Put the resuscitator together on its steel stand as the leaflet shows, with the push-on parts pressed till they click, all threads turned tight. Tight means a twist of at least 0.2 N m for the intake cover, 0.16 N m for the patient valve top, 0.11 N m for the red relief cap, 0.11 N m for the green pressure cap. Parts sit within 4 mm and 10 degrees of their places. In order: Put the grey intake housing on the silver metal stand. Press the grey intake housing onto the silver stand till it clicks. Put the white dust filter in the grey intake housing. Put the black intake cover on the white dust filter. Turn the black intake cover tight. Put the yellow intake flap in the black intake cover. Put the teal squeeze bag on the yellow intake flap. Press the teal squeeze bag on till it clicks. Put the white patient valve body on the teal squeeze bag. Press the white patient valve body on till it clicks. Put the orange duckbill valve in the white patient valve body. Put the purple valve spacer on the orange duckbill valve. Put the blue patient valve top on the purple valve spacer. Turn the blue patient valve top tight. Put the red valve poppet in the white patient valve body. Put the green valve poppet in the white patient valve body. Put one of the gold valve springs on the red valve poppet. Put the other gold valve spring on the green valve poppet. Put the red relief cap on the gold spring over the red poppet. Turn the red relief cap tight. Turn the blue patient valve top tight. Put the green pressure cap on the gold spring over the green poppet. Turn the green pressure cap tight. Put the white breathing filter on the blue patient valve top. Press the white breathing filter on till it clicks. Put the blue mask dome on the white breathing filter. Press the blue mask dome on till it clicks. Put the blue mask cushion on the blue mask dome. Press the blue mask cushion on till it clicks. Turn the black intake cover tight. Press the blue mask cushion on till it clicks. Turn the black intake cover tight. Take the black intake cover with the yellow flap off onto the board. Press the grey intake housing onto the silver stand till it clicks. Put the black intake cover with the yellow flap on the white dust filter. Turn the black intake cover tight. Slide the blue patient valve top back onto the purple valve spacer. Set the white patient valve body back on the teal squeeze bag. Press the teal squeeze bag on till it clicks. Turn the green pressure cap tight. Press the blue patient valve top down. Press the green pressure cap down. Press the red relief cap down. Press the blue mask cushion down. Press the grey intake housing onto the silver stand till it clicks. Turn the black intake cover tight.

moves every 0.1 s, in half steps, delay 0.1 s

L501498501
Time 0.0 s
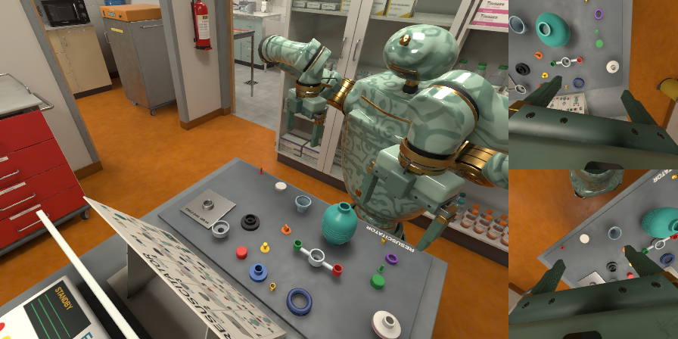C537 R539593416500600500548500412110e519547485 L566585327500600500548500412110e634546307

B501497501
R501498501 B502491505
B504482510
B506472515
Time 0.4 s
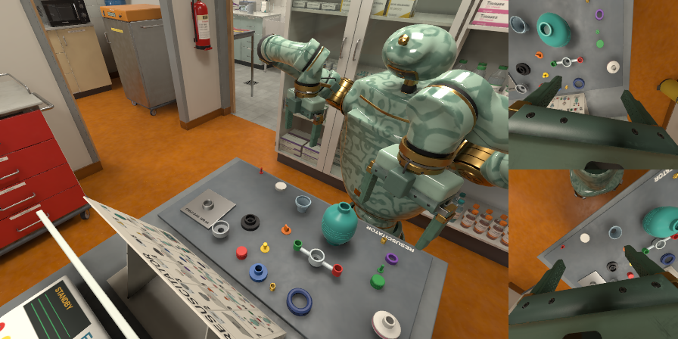C537 R537593417500600500550500413110e516547486 L565585329500600500549500413110e633546310

B509463519
B511455523
L499500501 B513448527
B515442530
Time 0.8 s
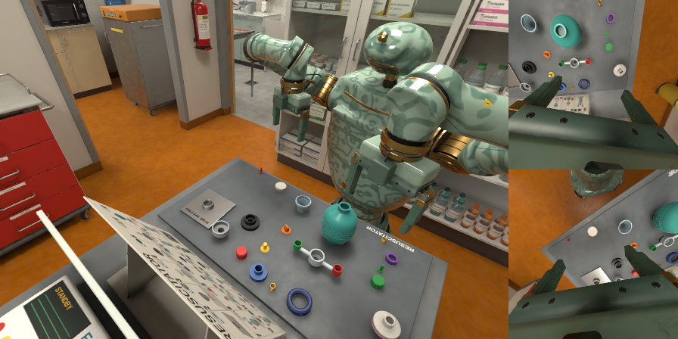C537 R526593424500600500555500416110e500547492 L560585338500600500554500416110e629546323

B516437533
B517434535
B518432536
B518430536
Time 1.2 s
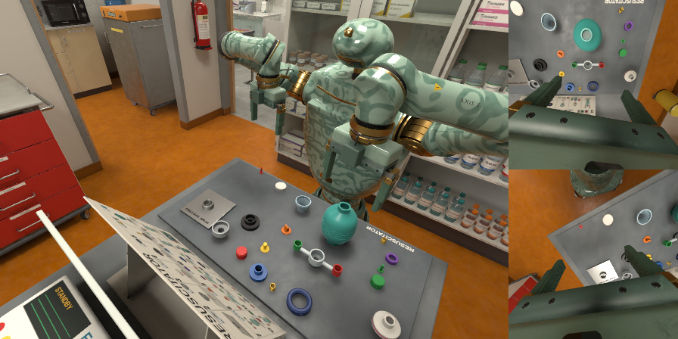C537 R509593433500600500563500422110e476547498 L551585351500600500562500422110e621546343

B518431536
B517433535
B517435534
B515439532
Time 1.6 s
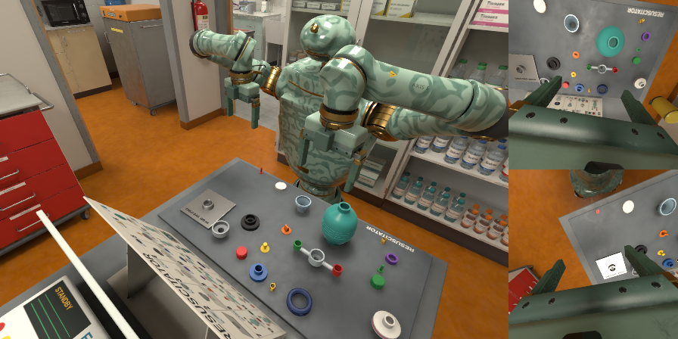C537 R489593441500600500571500429110e451547501 L540585363500600500570500429110e611546362

B514444529
B512451525
B510460521
B508468517
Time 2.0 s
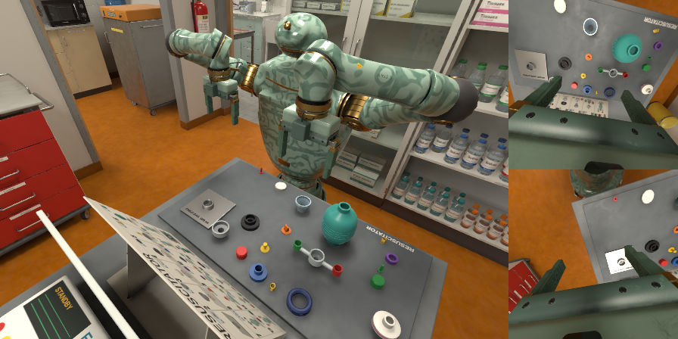C537 R475593445500600500576500435110e432547503 L531585371500600500575500434110e602546376

B505477512
B503486507
hold
hold
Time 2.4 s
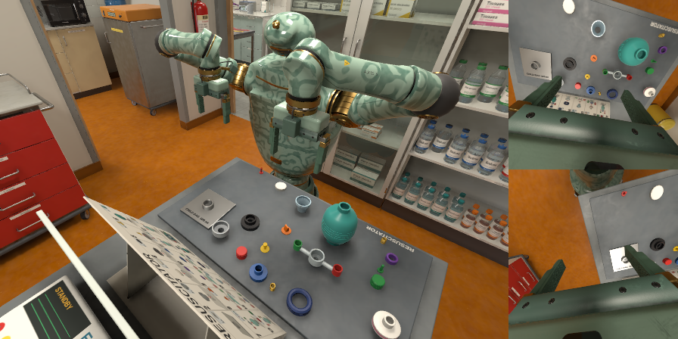C537 R470593446500600500577500437110e426547503 L528585374500600500577500436110e599546380

hold
hold
hold
R501496501 L501496501
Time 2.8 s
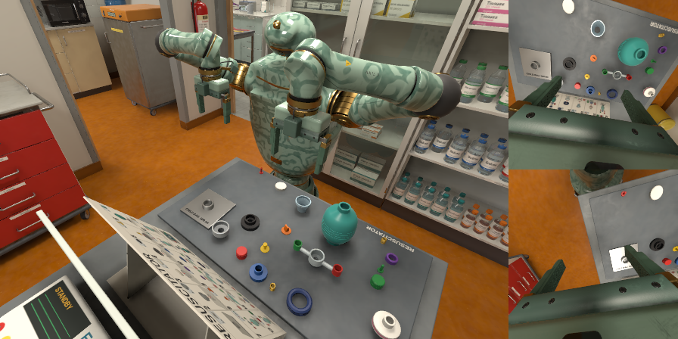C537 R470593446500600500577500437110e426547503 L528585374500600500577500436110e599546380

R503484503e504486504 L503484503e504476510
R503466503499500501500e508468509 L503466503499500501500e505452517
R503450506e512452510 L503448506e504438521
R504444504e514448512 L503444506e499440520
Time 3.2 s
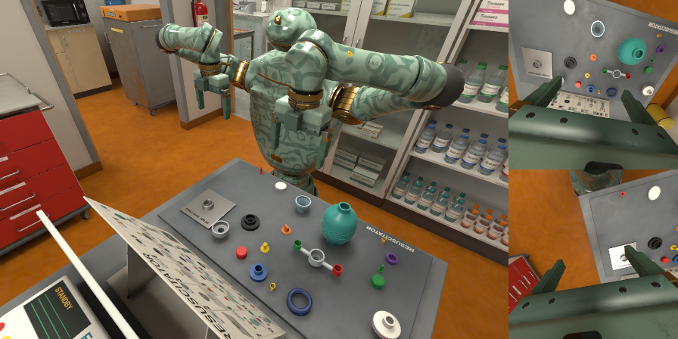C537 R471587446499600499577500437110e428541504 L529578374499600499577500436110e600538383

R500448500e515450510 L500448500e497446517
R497456497e513456507 L500456497e497452514
R499464499e510460507 L499464499e495458510
R500476500501500499500e507468504 L499478499500500500500e497466506
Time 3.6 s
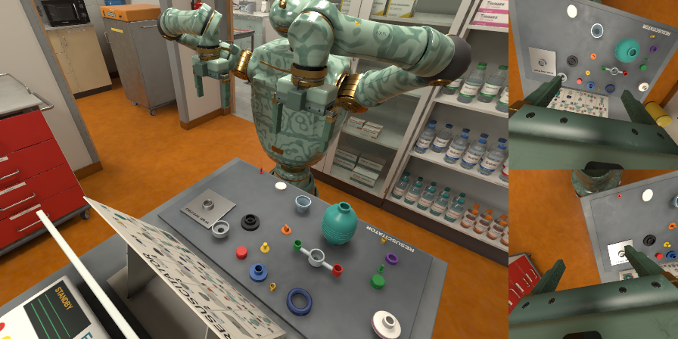C537 R470577446499600499577500437110e430531506 L529569374500600500577500436110e599528386

R500492500
R499502499
hold
L500496500500500500500
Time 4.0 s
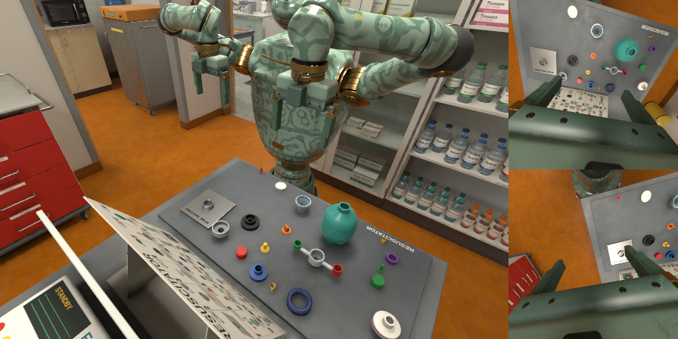C537 R470577446500600500577500437110e431530506 L528568373500600500577500436110e599526387

hold
R503498506499504501460 L497502503500502500460
R503500511500514500460 L489512500500506500460
R502504517500524500460 L477526499500514500467
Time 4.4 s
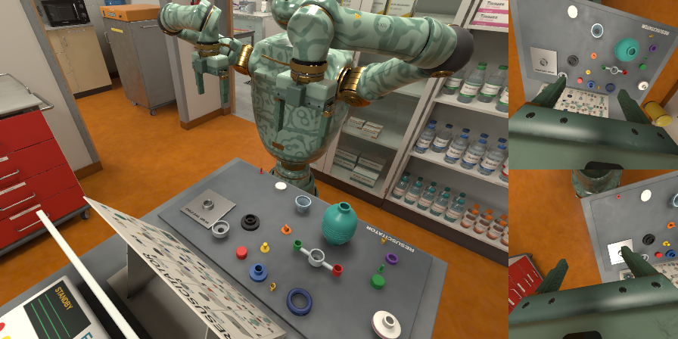C537 R471577447500600500575500433070e430530507 L527569373500600500576500434070e598526386

R502510520500534500460 L463546499500522500500
R502514520500538500460 L452564499500528500500
R502514520500540500481 L445578497500534500500
R502514520500540500500 L444582496500536500500
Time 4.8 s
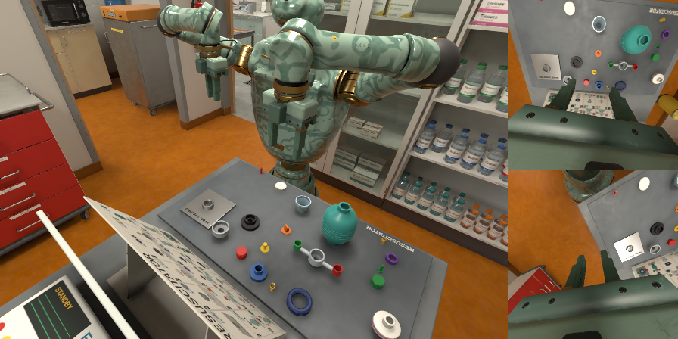C537 R471579451500600500555500416018e429532509 L518582373500600500561500421063e590533382

R504514521500538500500 L444582496500538500500
R505514523500538500500 L442582497499538501500
R502514523500540500500 L442582497499536501500
R501514521500540500500 L442584497500536500500
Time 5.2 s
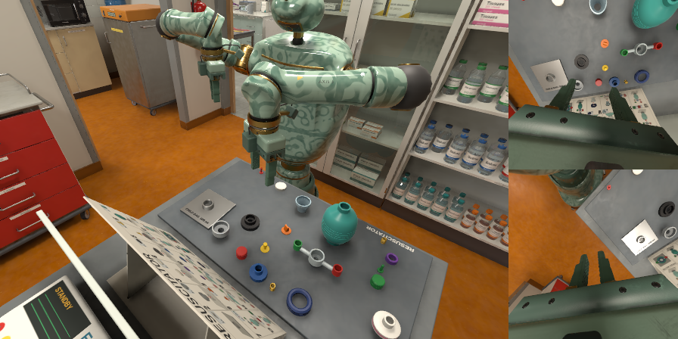C537 R472582455500600500529500404018e427534511 L506599372501600500538500408063e578544378

R504514521500538500500 L442584497501538501500
R504514521500538500500 L442584497500538503500
R504514521500538500500 L444582496499536501500
R504514521500540500500 L444582496499536501500
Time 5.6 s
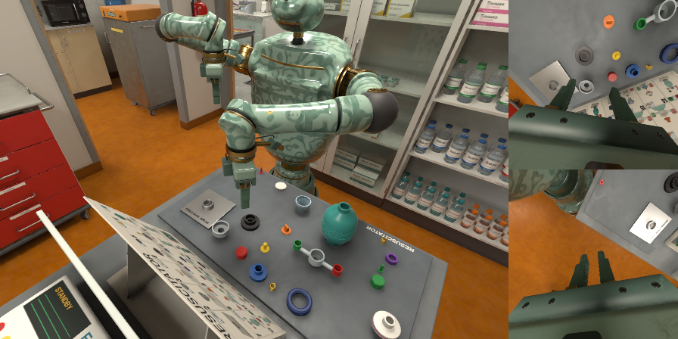C537 R472586459499600500501500400018e425537514 L494617372501600501512501401063e565557378

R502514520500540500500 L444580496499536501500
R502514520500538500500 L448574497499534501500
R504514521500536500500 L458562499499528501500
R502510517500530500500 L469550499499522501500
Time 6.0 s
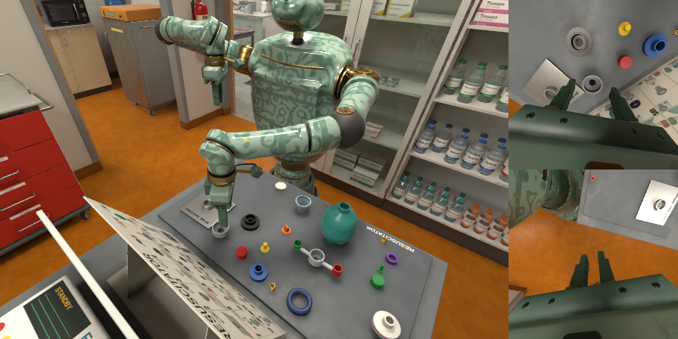C537 R473589464500600499474499404018e423540516 L483632371501600501488501401063e554569382

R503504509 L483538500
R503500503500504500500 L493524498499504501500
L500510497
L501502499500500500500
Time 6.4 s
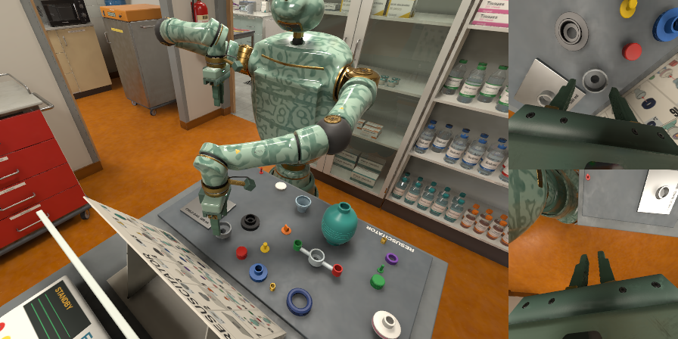C537 R473589465499600499467499406018e423540517 L480638371500600500483500401063e551573384

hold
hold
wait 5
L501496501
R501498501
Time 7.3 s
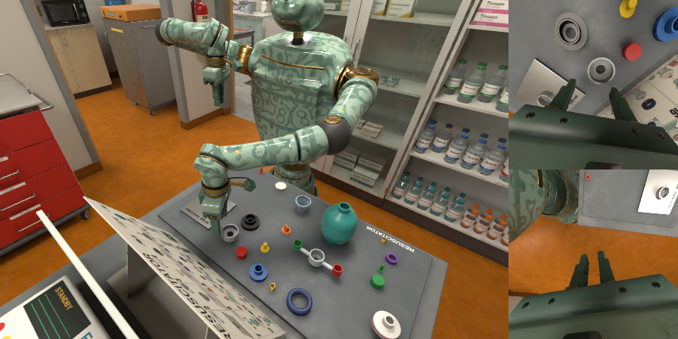C537 R473589465500600499467499406018e423540517 L480638371501600501483501401063e551573384

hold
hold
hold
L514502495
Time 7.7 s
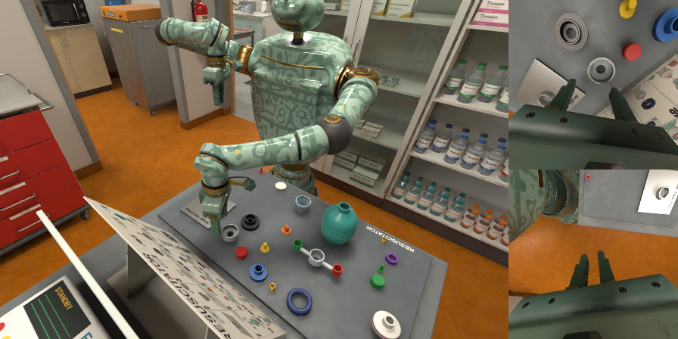C537 R473589465500600499467499406018e423540517 L481638371501600500483501401063e551573384

L527504488499500501500
L533518485500500503500
L531530487
L520532492
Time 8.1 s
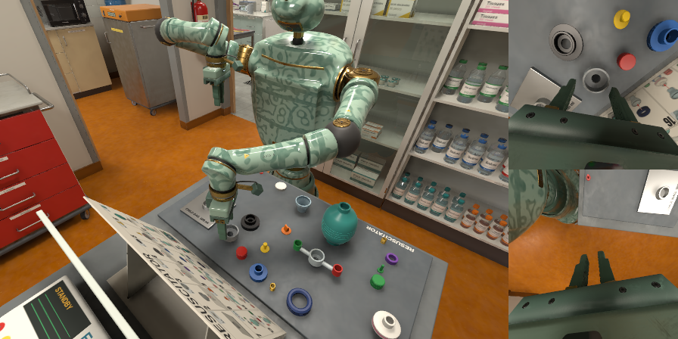C537 R473589465500600499467499406018e423540517 L486641368499600500483500401063e557575381

L507526499
L500514500
L500504500
hold
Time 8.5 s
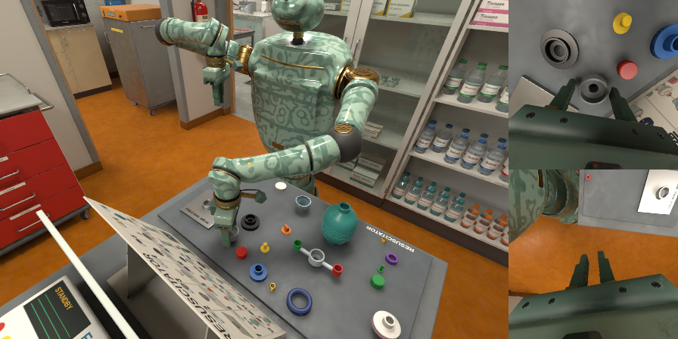C537 R473589465500600499467499406018e423540517 L487645368499600501483500401063e558577381

hold
L501498501500500500483
hold
hold
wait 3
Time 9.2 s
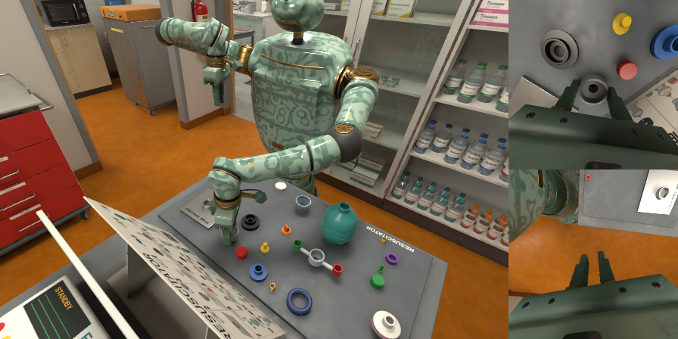C537 R473589465500600499467499406018e423540517 L487645368500600501483500401049e558577381

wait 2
L498492504
L493480510499498501500
L482470528500490503500e493474501
L467466550500478506500
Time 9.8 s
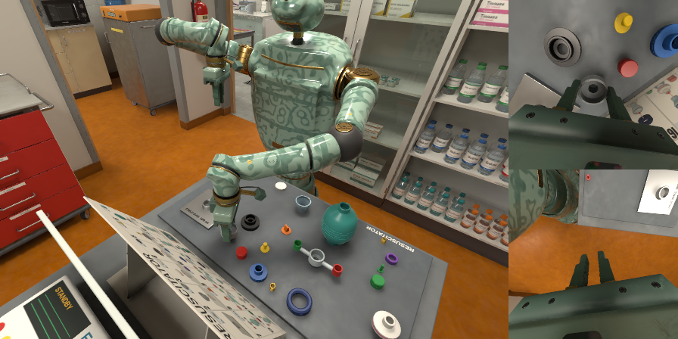C537 R473589465500600499467499406018e423540517 L486642370498600500486500401049e557574381

L457464568500470508500
L451462576501466510500
L448460576501466510500
L448460579500466511500
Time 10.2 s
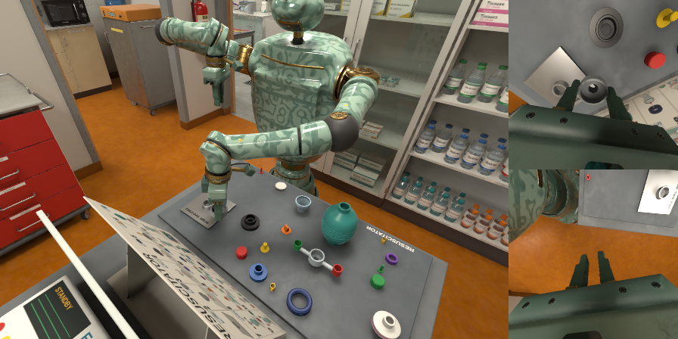C537 R473589465500600500467499406018e423540517 L476634385492600499509500400049e552568383

L453472572498468510500
L463494557500472508500
L475512538500478506500
L490524515498488504500
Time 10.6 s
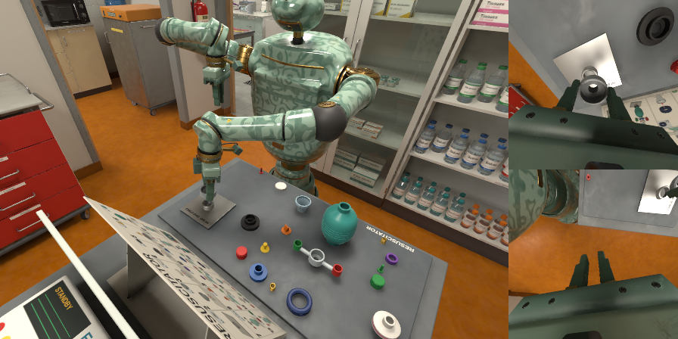C537 R473589465500600499467499406018e423540517 L468632397487599496529500404049e546566387

L498522504
hold
hold
hold
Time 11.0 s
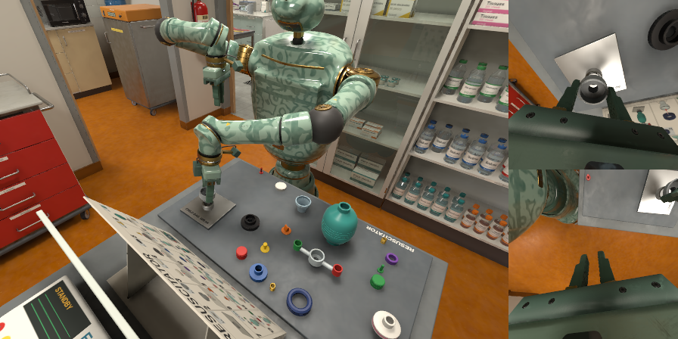C537 R473589465500600499467499406018e423540517 L468635398486599496531500405049e546567387

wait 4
L500506500
L501512499501500499500
L500512500
L500508500
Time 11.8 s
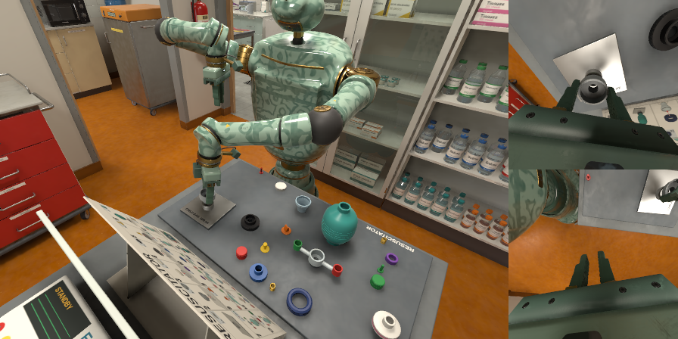C537 R473589465500600499467499406018e423540517 L468637397487599496531501405049e545568387

L501506501
L504506502
hold
L504500502
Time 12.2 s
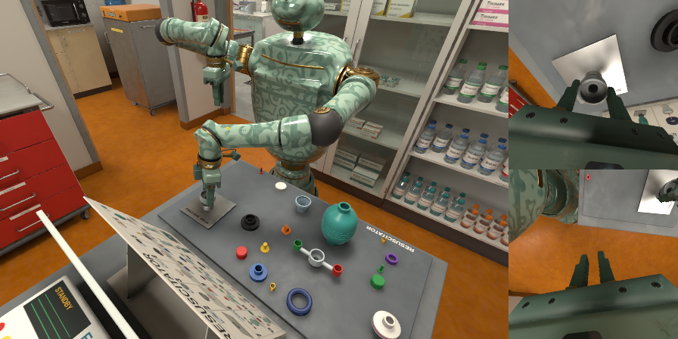C537 R473589465500600499467499406018e423540517 L468638398487599496531501405049e546569387

L504500502
L504502502502500496500
L501504501503500492500
L500506500503500486500
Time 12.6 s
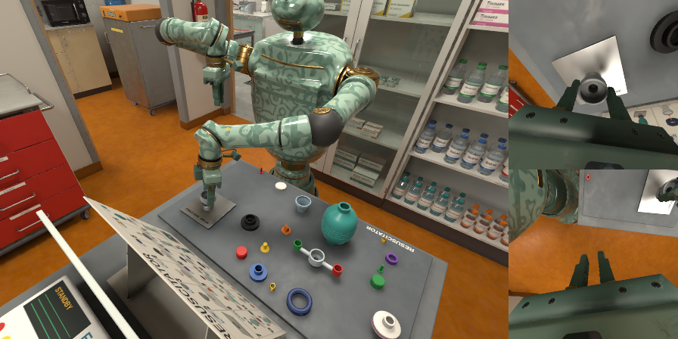C537 R473589465500600499467499406018e423540517 L468639398489599497531501405049e545570388

L499506499505498485500
L496506498505500485500
L497512500505500490500
L499516501502500496500
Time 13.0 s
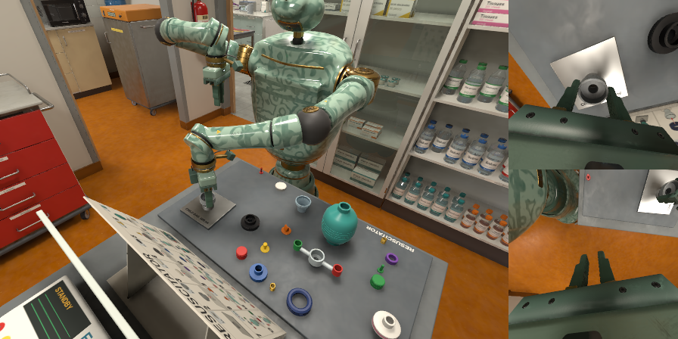C537 R473589465500600499467499406018e423540517 L468641397499600501531501405049e539571392

hold
hold
hold
L501500501500500500510
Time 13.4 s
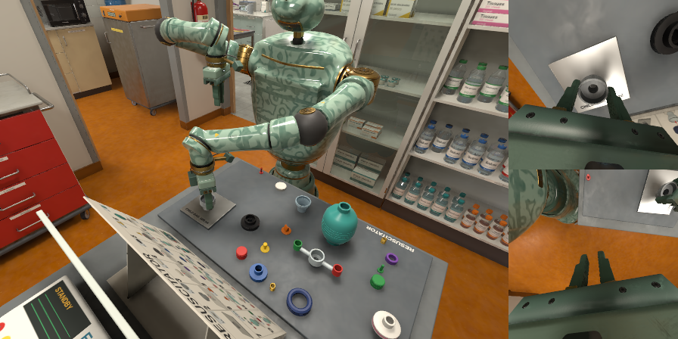C537 R473589465500600499467499406018e423540517 L468642397500600501531501405049e539572393

L501500501500500500509
hold
hold
L500496500
L500488500
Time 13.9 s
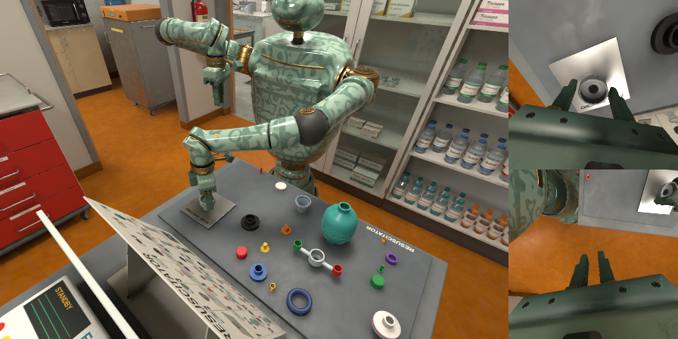C537 R473589465500600499467499406018e423540517 L468642398500600501531501405058e539572393

L500478500
L500476500
L500478500499500501500
hold
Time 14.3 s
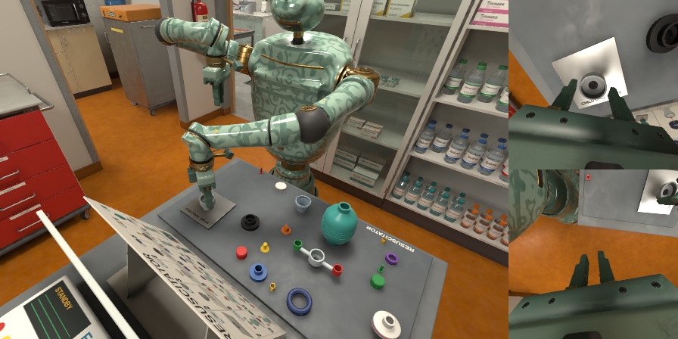C537 R473589465500600499467499406018e423540517 L467638397500600500531500405058e539570392

L500494500
hold
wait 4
L501500501500500500479
hold
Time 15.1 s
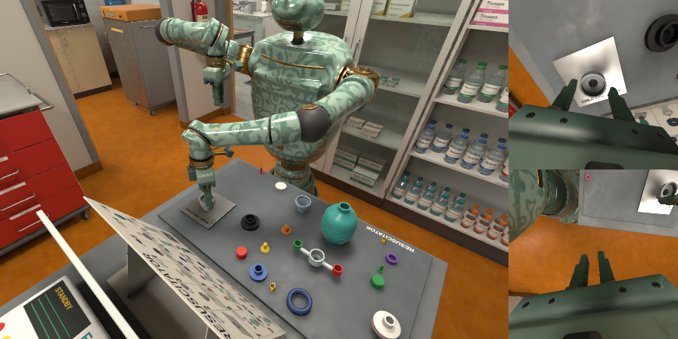C537 R473589465500600499467499406018e423540517 L467637397499600500531500405050e539569392

hold
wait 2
L500502500
L500506500
L499508501
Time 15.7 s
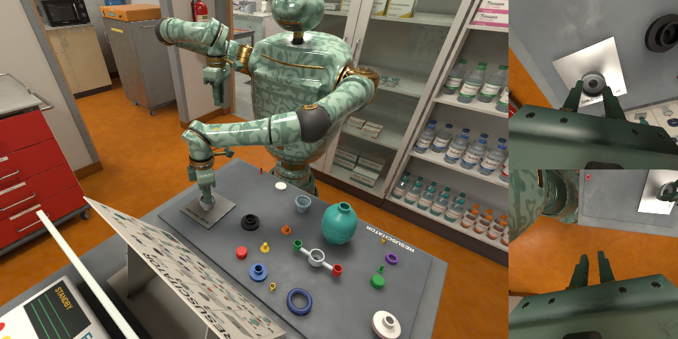C537 R473589465500600499467499406018e423540517 L467638397500600500531500405037e539570392

L500506500
hold
hold
L500512500501500499500
L500516500
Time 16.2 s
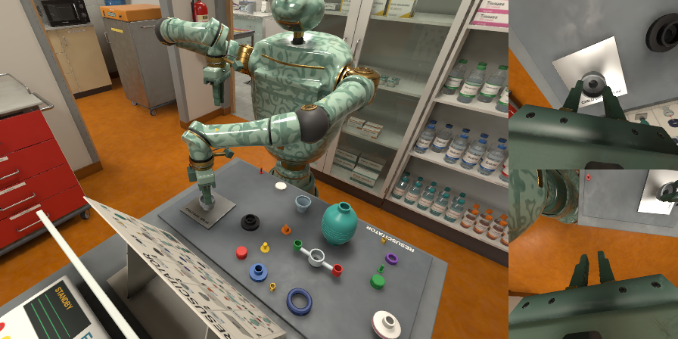C537 R473589465499600499467499406018e423540517 L467638397500600500531500405037e539570393

L500524500501500499500
L499528499
L499530499
L499530499
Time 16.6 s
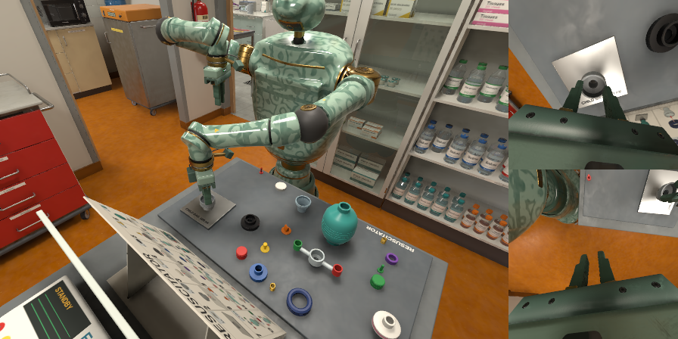C537 R474589465499600499467499406018e423540517 L467638397500600500531500405037e538571393

hold
L499528499
L499522499
L500516500
L500508500
L500504500499500501500
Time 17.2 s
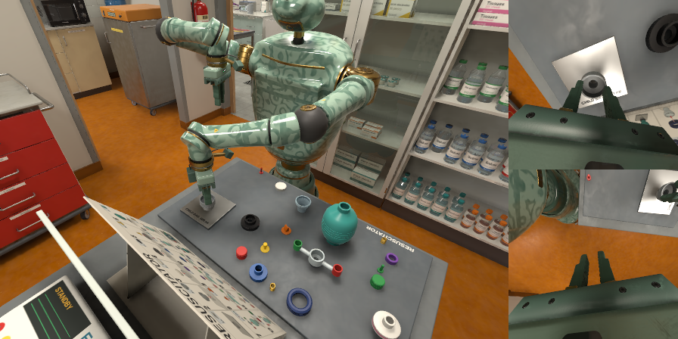C537 R473589465499600499467499406018e423540517 L467638397500600501531501405037e538570393

L500502500
hold
hold
L500500500500500500516
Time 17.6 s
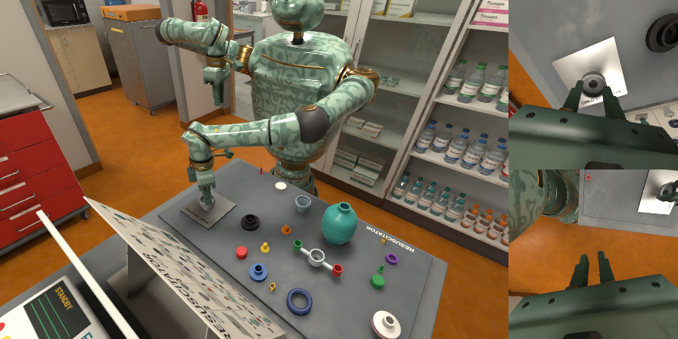C537 R473589465499600499467499406018e423540517 L467638397500600500531500405037e539570392

L500498500
L501486501e501484499
L507472504
L529470514
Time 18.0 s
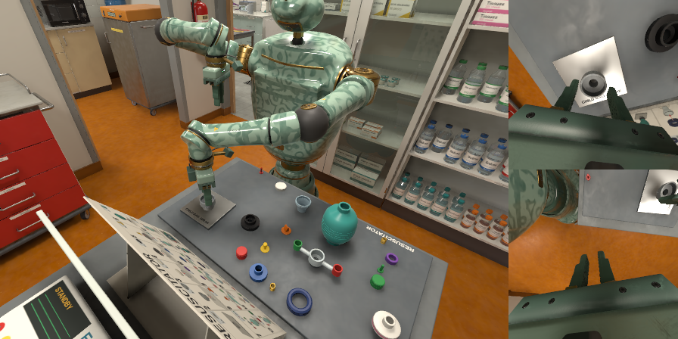C537 R473589465500600499467499406018e423540517 L468636398500600500531500405053e539567392

L553482524500498500500
L575496533
L588506538
L595512542
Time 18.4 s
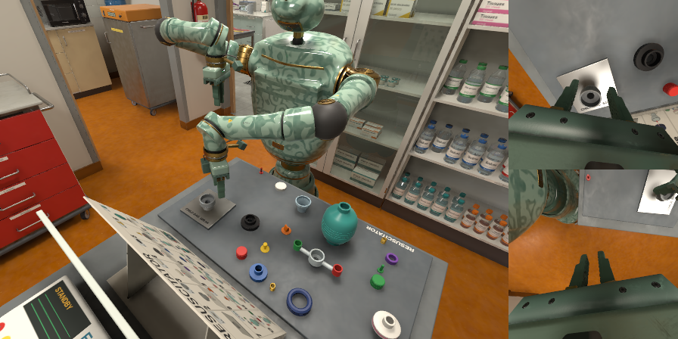C537 R473589465500600499467499406018e423540517 L482634404499600500532500405053e550563384

L595514542500498500500
L596514544
L596514544501498499500
L596512544
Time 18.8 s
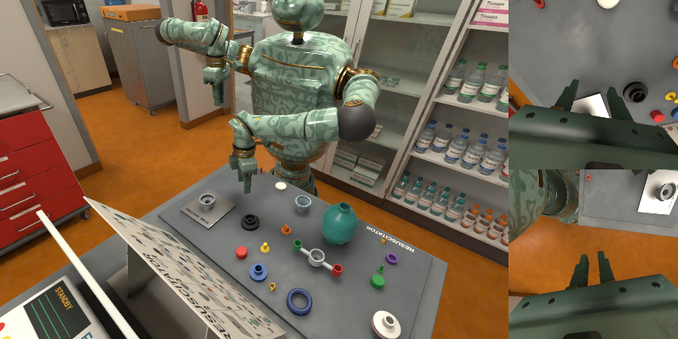C537 R473589465500600499467499406018e423540517 L502637412499600500533500406053e563561379

L595512542
L591514541501498499500
L585514538
L573512533
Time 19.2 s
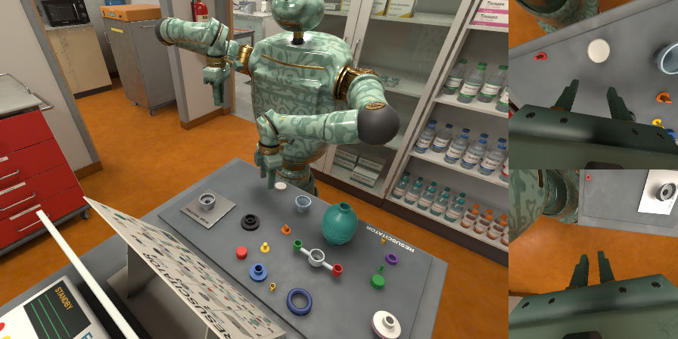C537 R473589465500600499467499406018e423540517 L521640420499600500534500406053e574561376

L559510527
L536514518
L517518509
L506514503
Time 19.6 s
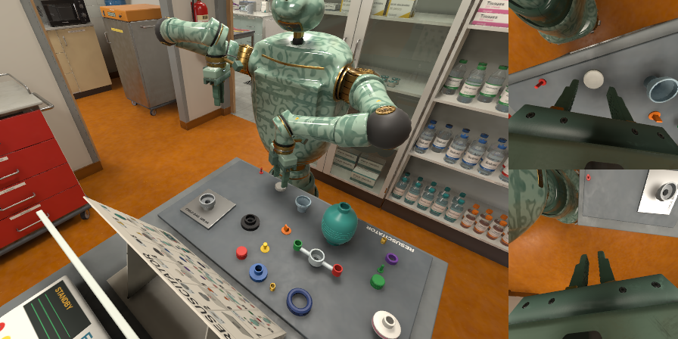C537 R473589465500600499467499406018e423540517 L529643424500600500534501406053e577563375

hold
L501500501
hold
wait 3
L503510500
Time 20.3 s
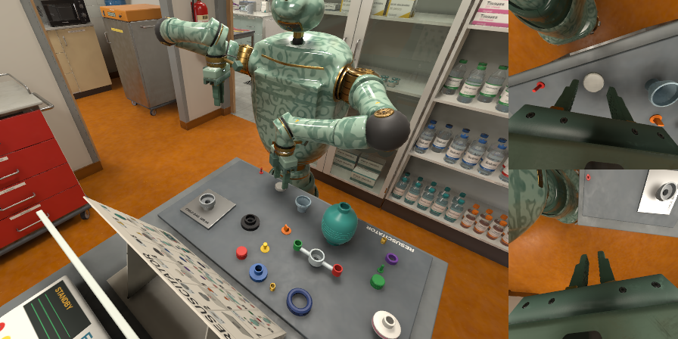C537 R473589465500600499467499406018e423540517 L529643424500600501534501406053e577564375

L504520502499498501500
L503524500
L501518501
L501510501
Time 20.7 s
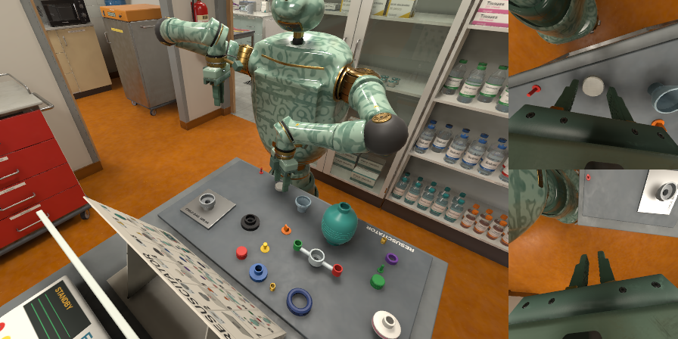C537 R473589465500600499467499406018e423540517 L530648424499600500535500406053e577567375

hold
L500500500
hold
L500500500500500500485
hold
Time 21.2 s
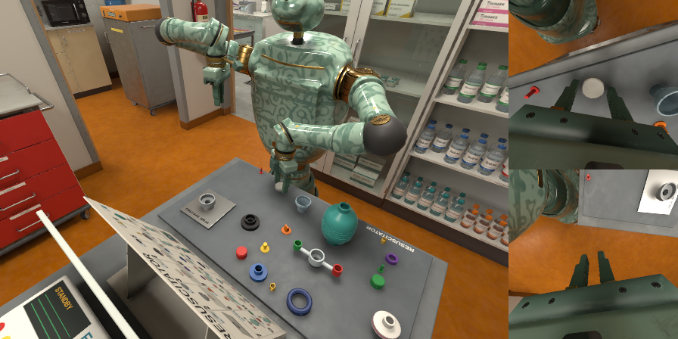C537 R473589465500600499467499406018e423540517 L530648424499600500535500406048e577568375

hold
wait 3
L500496500
L493486498
L483476494
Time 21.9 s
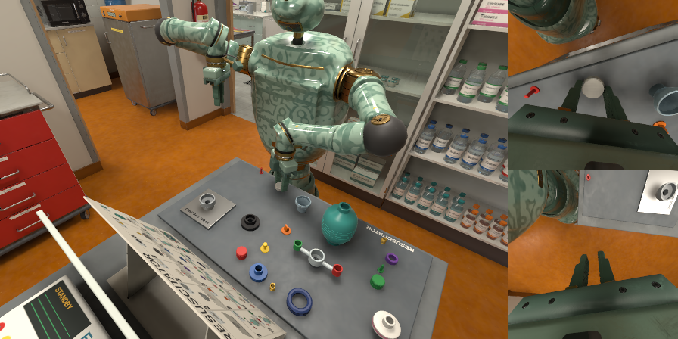C537 R473589465500600499467499406018e423540517 L529647424499600500535500406040e577567375

L462474483500496500500
L439476473500492500500
L420476465500488500500
L409472462500486500500
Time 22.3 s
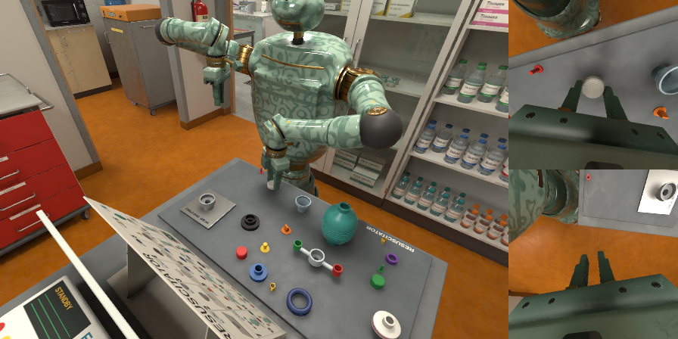C537 R473589465499600499467499406018e423540517 L518642419500600500540500408040e571562376

L408472461500486500500
L406470459500488500500
L406472459500488500500
L406472459499488501500
